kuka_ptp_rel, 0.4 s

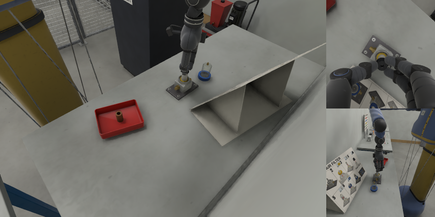R joints 87 1 -108 92 -72 -3 77, 662 193 121, 0 0 -100, -22 98 0, 13, tips 0 -17 176, 15 18 178, -15 18 178. Torso joints 905. Camera 855 -369 590, -28 56 -78, 87 49 4

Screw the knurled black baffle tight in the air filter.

PTP_REL {A1 -2.53, A2 0.87, A3 4.43, A4 -0.06, A5 -4.39, A6 -2.27, A7 41.75}
GRIP(0.0)
SET_torso({t1 -8.6})
